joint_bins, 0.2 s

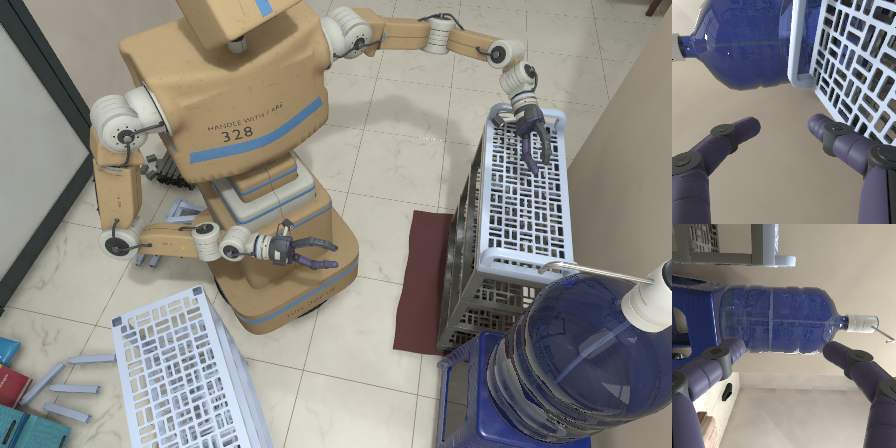R joints 16 28 -56 112 10 -5 21, 420 -2 665, 67 74 0, 0 0 100, 60, tips 0 -38 146, 0 38 146. L joints 9 70 15 84 -41 22 58, 534 514 775, 85 -43 -30, -26 14 -96, 36, tips 0 27 146, 0 -26 146. Torso joints 234. Camera 872 -267 1588, -47 29 -83, 54 84 -1

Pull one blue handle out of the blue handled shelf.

128 128 128 128 128 128 128 122 128 128 128 128 128 128 183 118 72 118 130 122 123 73 128 128 128 128 128 128 128
